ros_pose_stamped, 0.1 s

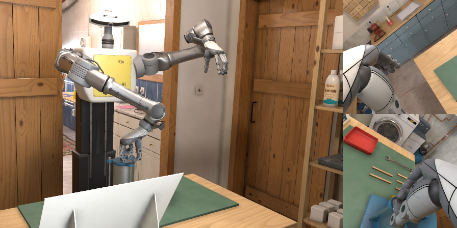R 611 -143 184, 0 0 -100, -23 -97 0, 1, tips 18 38 122, 19 62 124, 7 48 67, -11 46 60. L 522 341 553, 0 0 -100, -100 0 0, 104, tips 9 10 133, 25 -112 135, 7 -113 135, -11 -113 131. Base. Camera 1878 -830 626, -81 56 -16, 56 83 4
right_pose: {position: {x: 0.6107, y: -0.1428, z: 0.1837}, orientation: {x: -0.993, y: 0.117, z: 0.001, w: 0.001}}
right_gripper: {position: 0.0007}
right_thumb: {thumb_x: 0.0177, thumb_y: 0.0384, thumb_z: 0.1221}
right_index: {index_x: 0.0194, index_y: 0.0625, index_z: 0.1241}
right_middle: {middle_x: 0.0073, middle_y: 0.0483, middle_z: 0.0674}
right_ring: {ring_x: -0.0108, ring_y: 0.0461, ring_z: 0.0604}
left_pose: {position: {x: 0.5217, y: 0.3408, z: 0.5526}, orientation: {x: 0.707, y: -0.707, z: -0.001, w: 0.001}}
left_gripper: {position: 0.1037}
left_thumb: {thumb_x: 0.0088, thumb_y: 0.0099, thumb_z: 0.1331}
left_index: {index_x: 0.0249, index_y: -0.1125, index_z: 0.1348}
left_middle: {middle_x: 0.0065, middle_y: -0.1125, middle_z: 0.1353}
left_ring: {ring_x: -0.0114, ring_y: -0.1132, ring_z: 0.1313}
base: {forward: 0.0000, left: 0.0000, turn_left: 0.000}

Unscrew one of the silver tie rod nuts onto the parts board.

right_pose: {position: {x: 0.6105, y: -0.1438, z: 0.1837}, orientation: {x: -0.990, y: -0.138, z: 0.000, w: 0.000}}
right_gripper: {position: 0.0000}
right_thumb: {thumb_x: 0.0187, thumb_y: 0.0464, thumb_z: 0.1198}
right_index: {index_x: 0.0207, index_y: 0.0534, index_z: 0.1200}
right_middle: {middle_x: 0.0072, middle_y: 0.0478, middle_z: 0.0681}
right_ring: {ring_x: -0.0107, ring_y: 0.0453, ring_z: 0.0608}
left_pose: {position: {x: 0.5213, y: 0.3409, z: 0.5528}, orientation: {x: 0.707, y: -0.707, z: 0.000, w: 0.001}}
base: {forward: 0.0000, left: 0.0001, turn_left: 0.000}
